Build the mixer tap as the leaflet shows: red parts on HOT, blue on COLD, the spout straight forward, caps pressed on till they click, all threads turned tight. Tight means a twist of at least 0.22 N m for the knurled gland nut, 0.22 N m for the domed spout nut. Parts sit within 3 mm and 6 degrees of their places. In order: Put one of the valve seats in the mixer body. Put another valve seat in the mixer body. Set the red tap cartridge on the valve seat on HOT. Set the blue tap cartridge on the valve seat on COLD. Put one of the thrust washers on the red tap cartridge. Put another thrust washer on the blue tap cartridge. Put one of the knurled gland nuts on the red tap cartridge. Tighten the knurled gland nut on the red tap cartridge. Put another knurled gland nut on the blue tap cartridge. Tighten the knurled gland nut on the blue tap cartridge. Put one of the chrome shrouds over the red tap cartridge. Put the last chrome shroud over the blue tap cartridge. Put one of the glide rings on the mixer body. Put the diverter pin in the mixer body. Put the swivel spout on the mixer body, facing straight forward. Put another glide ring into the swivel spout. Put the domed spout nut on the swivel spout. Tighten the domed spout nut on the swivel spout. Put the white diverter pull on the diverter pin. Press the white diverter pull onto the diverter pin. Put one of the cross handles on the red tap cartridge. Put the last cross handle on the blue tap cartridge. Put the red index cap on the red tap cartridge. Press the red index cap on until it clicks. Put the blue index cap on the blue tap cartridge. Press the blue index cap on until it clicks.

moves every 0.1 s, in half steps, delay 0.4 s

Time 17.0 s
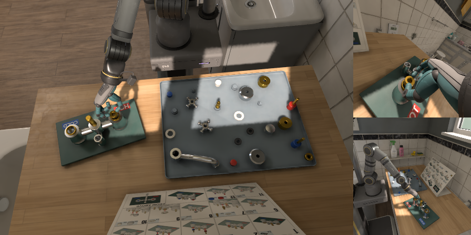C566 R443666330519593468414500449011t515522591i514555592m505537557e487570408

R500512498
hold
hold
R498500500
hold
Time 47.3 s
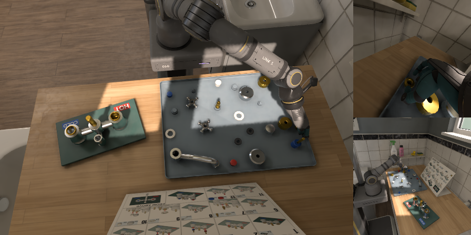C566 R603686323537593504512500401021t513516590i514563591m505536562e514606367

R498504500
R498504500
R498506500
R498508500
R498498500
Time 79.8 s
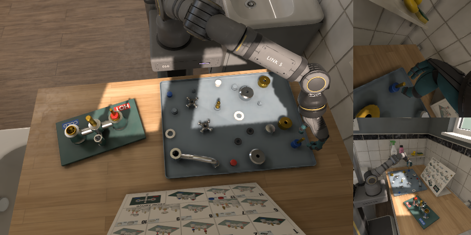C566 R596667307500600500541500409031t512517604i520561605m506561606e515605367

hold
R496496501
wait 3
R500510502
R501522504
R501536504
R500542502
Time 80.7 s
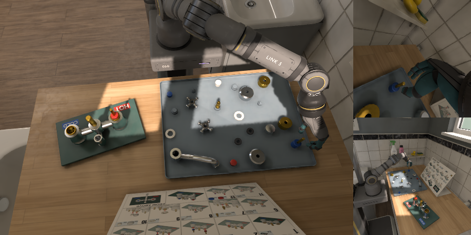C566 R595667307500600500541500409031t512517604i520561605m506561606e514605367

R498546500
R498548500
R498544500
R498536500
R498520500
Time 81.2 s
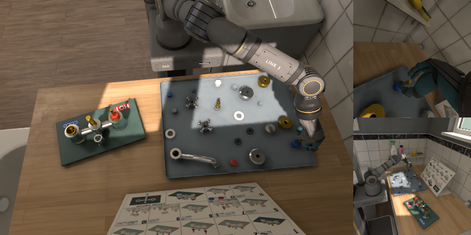C566 R596674307500600500541500409031t512517604i520561605m506561606e515607366

hold
R498500500
Rt501503500i500497500m500496500
Rt501505500i500495500m500494500
Ri500495500m500494500
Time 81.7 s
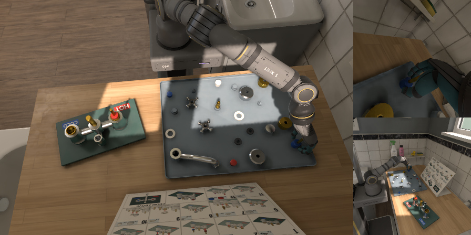C566 R596682307500600500541500409031t512517604i520561605m506561606e517609366

Rt500504500i500495500m500494500
Rt500499500i500495500m500499499
Ri500495500
Rt500503500i500499500m500497499
Rt501510498i499498499m499494499
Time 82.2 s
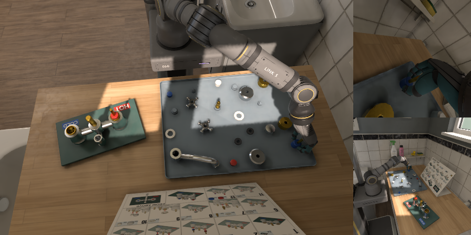C566 R596682307500600500541500409022t513521605i520556605m506556606e517609366

Rt501511498
Ri499497499
Rt501510498i499496499m500495498
Rm500494498
hold
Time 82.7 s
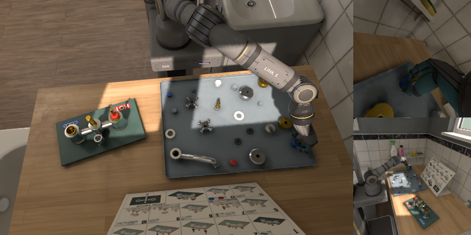C566 R596681307500600500541500409020t513521605i520554605m505554606e517609366

Rt500511497
R498496502
R492480500500502500500
R482462500500504500500t500511497i500495498m500494497
R451454501500510500500m500493497e460458505
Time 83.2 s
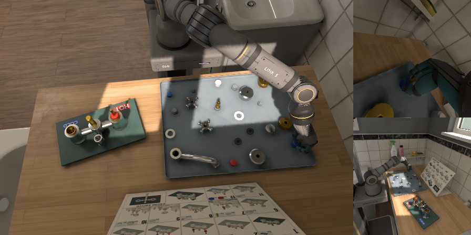C566 R596681307500600500541500409020t513522605i520554605m505554606e517609366

R419456504500518500500t500512497e440442511
R390466506500522500500e428432519
R377472507500524500500t500514496i499495499m500493497e428430529
R371478508502526500500e429434535
R369478507502526500500e433438542
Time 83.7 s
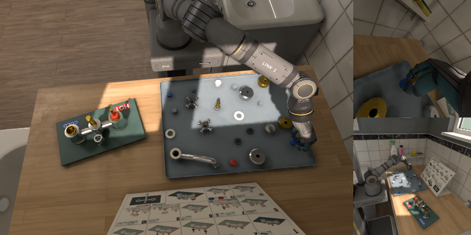C566 R589675308500600499536500407019t513522604i520553605m505554605e511603367

R369480507502526500500m500492497e440442548
R369480507502526500500e447446554
R369480507502526500500e452450557
R370480505502526502500e460456561
R372480506500526502500e465460564
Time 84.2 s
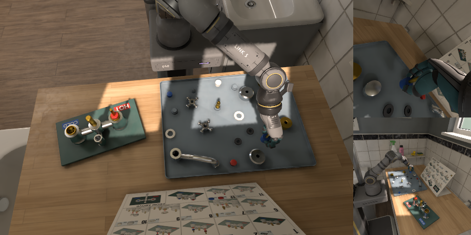C566 R561669310501600499518499402019t512522604i520554605m506554605e495588375

R371480508500526500500
R371478508500526500500
R369480507502526500500
R372480506502526500500
R372480506502526500500
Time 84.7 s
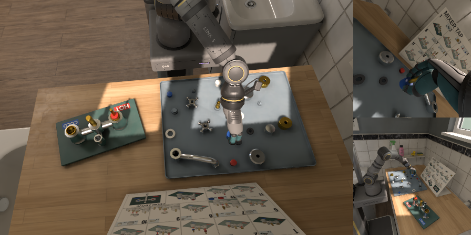C566 R532665311500600499498499400019t512522604i520554605m506554605e486578389

R372480506502526502500t502513497
R372480506500526502500
R372480506500526500500
R372478506500524500500
R372480506502524500500e488496518
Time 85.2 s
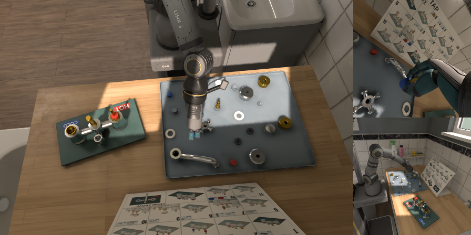C566 R504661313500600500478500402019t512522604i520554605m506554605e485572402

R372480506500526502500e481498512
R372480506500526500500e475500509
R372478506500526500500
R374478506500524500500
R372480506500526502500
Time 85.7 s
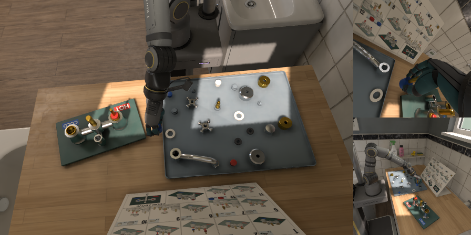C566 R475656315500600500460500409019t513522605i520554605m506554605e484571408

R371480508500526502500
R372480506502526502500
R372480506502526500500
R374480506500526500500e446522492
R371482508500526500500
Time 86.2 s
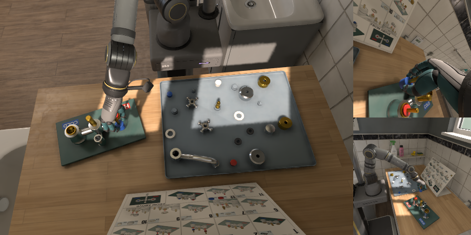C566 R446652316500600499442500418019t513522605i520554605m506554605e477572408

R375492507500524502500
R394522505500524502500
R421550503500522502500
R454562502500516502500
R482554500500510502500
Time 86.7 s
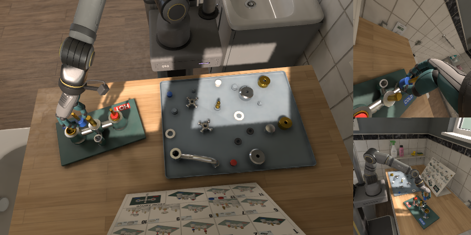C566 R417648318501600500427501431019t513522605i520554605m506554605e465577406

R496534499500506500500
hold
hold
hold
hold
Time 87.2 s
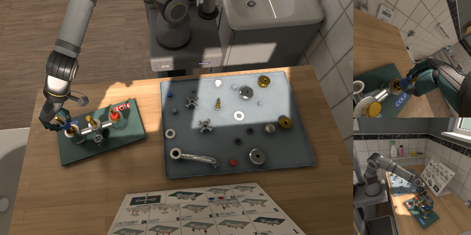C566 R407658319500600500420500440019t513522605i520554605m506554605e460581402

hold
R502500498
hold
R502500498
hold
Rt500513496m499491496
hold
R500500500
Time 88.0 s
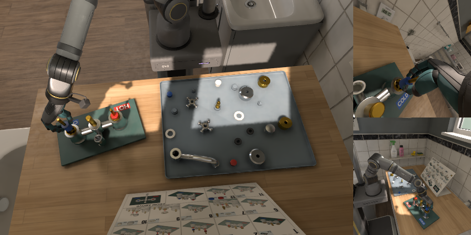C566 R407659319500600500419500441019t513522605i520554605m506554605e460582401

R500502498
R499504496
R499506496
R499510496
R500512498
R500512498
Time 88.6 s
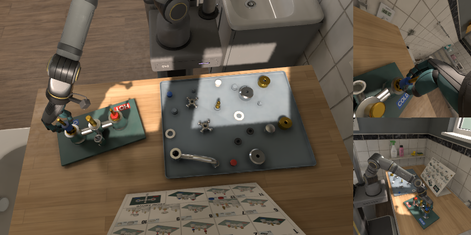C566 R407660319500600500419500441019t513522604i520553605m505553605e460582400

R502512500
R500512500
R500512500
R500512498
R500512498
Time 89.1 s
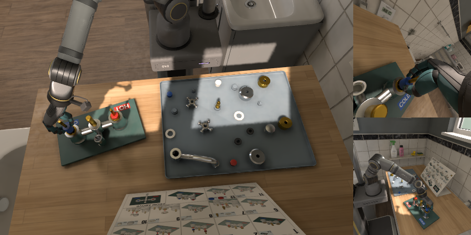C566 R407662318500600500419500441019t513522604i520553605m505553605e459583399

R500512500
R500508500
R500504500
hold
hold
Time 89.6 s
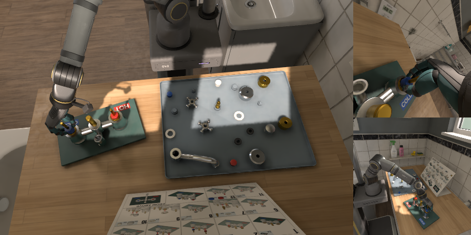C566 R407665318500600500419500441019t513522604i520553605m505553605e459583398

Rt499510497i499497499m500494497
Rt500503499i500499499m500498499
Rt500499500i500501500m500501500
Ri500501500m500501500
Rt500499500i500502500m500502500
Rt500498500i500503500m500502500
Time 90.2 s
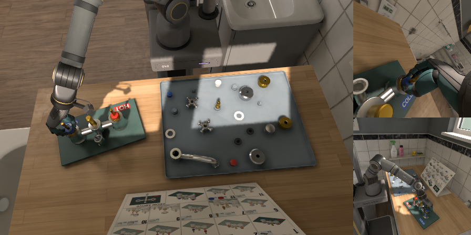C566 R407666318500600500419500441019t513522604i520554605m505554605e459584398

Rt500496500i500506500m500506500
Rt500497500m500505500
Rt500499500
R500498500
R500484500
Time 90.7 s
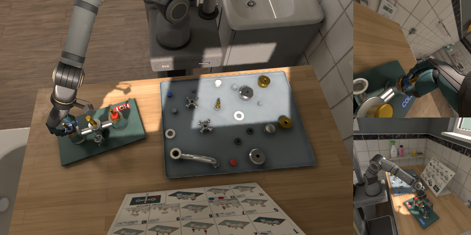C566 R407666318500600500419500441025t513519604i520557605m505556605e459584398

R500468500
R500458498
R500458498e503492515
R500472498e499494512
R500486500e498498508
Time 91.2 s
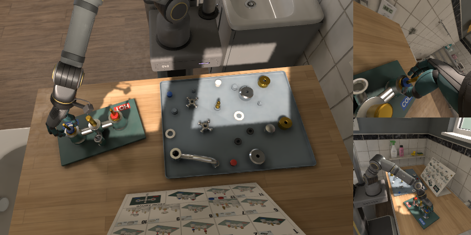C566 R407664318500600500419500441031t513518604i520561605m505561605e459583399

hold
hold
hold
hold
Rt500497501i499504501m500497498
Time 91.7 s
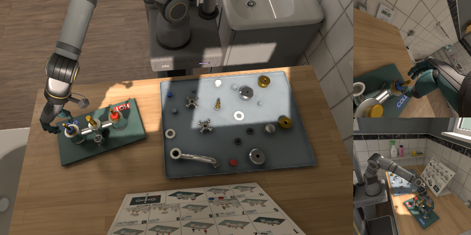C566 R407658318500600500419500441031t513518604i520561605m505561605e459582401

Rt500489502i497513502m499486489
Rt500479500i496522500m499479476
Rt500476498i495523498m500480463
Ri495515497m501489472
Ri496507498m501498484
Rm500499495
Rm500500496
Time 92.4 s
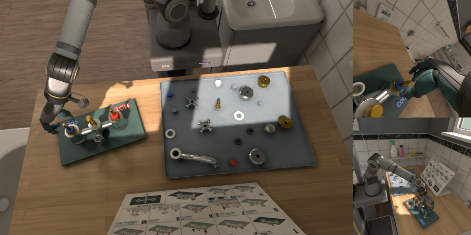C566 R407658318500600500419500441045t512503606i517578607m504543588e459582401

R500496498t501506501i500498501
R504478499498498500500t501509498i500492501
R513460499498496500500t500513493i500489496
R541450499499488496500t500512488i500488492
R575456496497482493500t500511488i500488487
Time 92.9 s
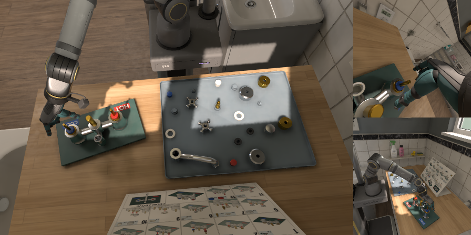C566 R407658318500600500419500441060t512490604i513589604m505537564e459582401

R603482497496476491500t500511492i500490490
R620508494496474491500t500509496i500490494
R626526494496472489500t500502499i500498498
R628530494496472489500t500503500i500496500e529484515
R628532494496472489500t500501500i500498500e524488512
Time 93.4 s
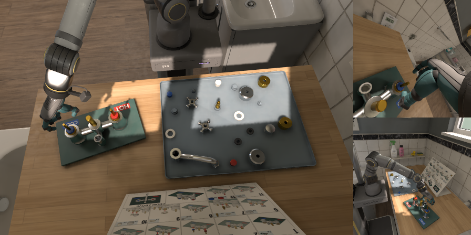C566 R416650318503600498424501435032t513509593i513570595m505537562e465577406

R628532494496472489500t500501500e523490507
R628532494496474489500i500498500e522492503
R628530494496474489500t501503499i501495499m500500498
R628532494496474489500t500499500i500499500m500499500
R628532494496472489500t500501500i500501500m500500501
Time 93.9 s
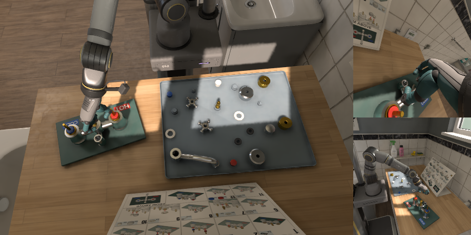C566 R444655316510599496440503420022t513516591i513563592m505537562e473573408

R628532494496472491500m500500501
R628530494496472491500
R628532494496472489500
R628532494496474489500
R626532494496474489500
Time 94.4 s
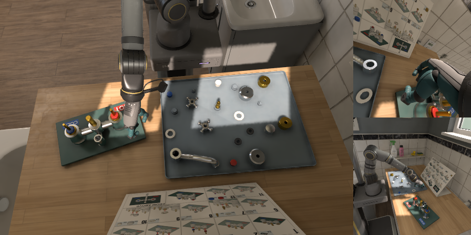C566 R473662315519598497458505409020t513516591i514561591m505536562e477572407

R628532494496474489500
R628532494496472489500
R628532494496472491500
R628532494496472491500
R628530494494474490500
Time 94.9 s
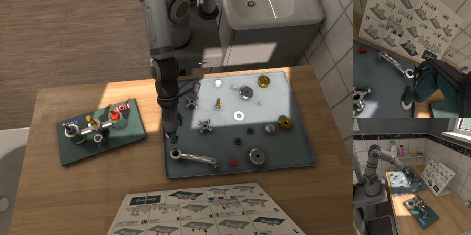C566 R503669314526596498478504402020t513517590i514562591m505537562e482574399

R624528495494474490500
R614528495496476491500
R583530496497482493500e548526468
R550532497497488495500e541522474
R523522499e528514486
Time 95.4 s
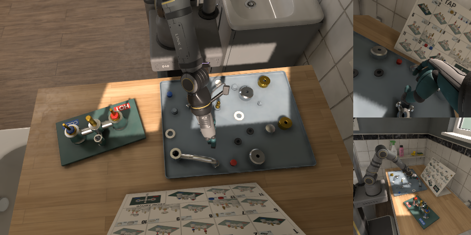C566 R532677312534594502499502400020t513517590i514562591m505537562e495578388

R508510500498496498500e514506493
R500502500e504502499
hold
hold
hold
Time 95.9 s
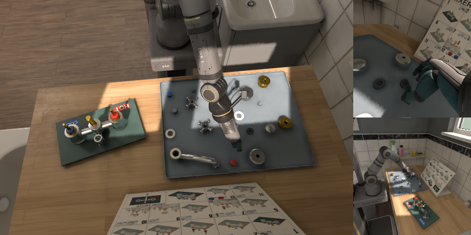C566 R547683312537593504511500401020t513517590i514562591m505537562e502582383

hold
hold
R498500500
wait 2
R500500500
R502504498
R507506497
R509508498
R507508497
R504510499
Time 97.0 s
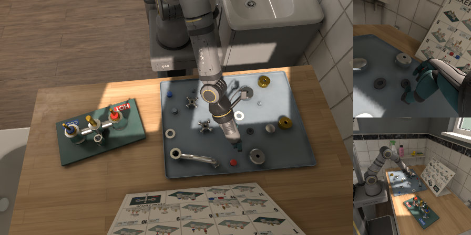C566 R547683312537593504511500401020t513517590i514562591m505537562e503582383

R500512498
R498512498
R498512500
R498512500
R498512500
